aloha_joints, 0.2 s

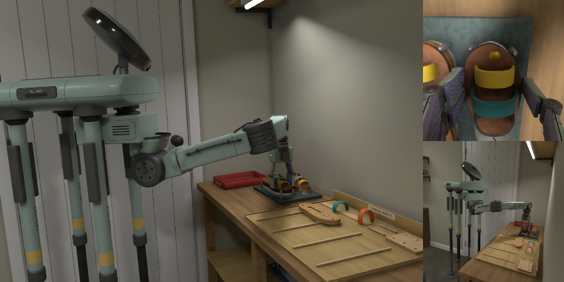R joints 9 104 -90 93 -76 89 -33, 649 338 865, 0 0 -100, -90 -45 0, 69. Torso joints 599. Base. Camera 590 -1091 1259, -15 98 -15, 99 14 -6
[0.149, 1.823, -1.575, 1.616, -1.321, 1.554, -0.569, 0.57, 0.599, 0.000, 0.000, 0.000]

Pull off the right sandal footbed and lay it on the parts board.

[0.156, 1.835, -1.561, 1.612, -1.307, 1.566, -0.576, 0.46, 0.599, 0.000, 0.000, 0.000]
